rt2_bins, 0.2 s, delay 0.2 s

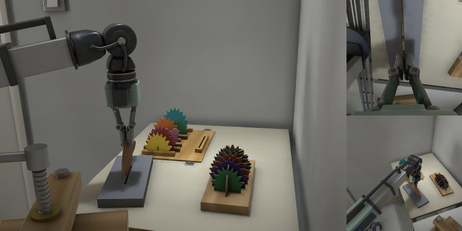R 378 -556 110, 1 -1 -100, 21 -98 1, 2. Base. Camera -369 -871 401, 93 25 -28, 25 -97 -3

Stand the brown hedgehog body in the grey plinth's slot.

0 128 128 128 128 128 128 255 128 128 128
